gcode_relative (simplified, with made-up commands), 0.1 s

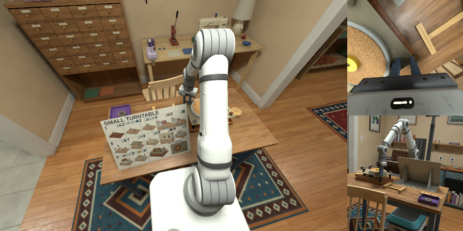R 607 -71 902, 0 0 -100, 51 86 0, 25. Base. Head -11 51. Camera -2 136 1546, 61 -11 -78, -18 -98 0

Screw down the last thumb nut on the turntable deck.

G91 G1 X0.0 Y0.0 Z0.0 A0.0 B0.0 C-12.9 S14.9
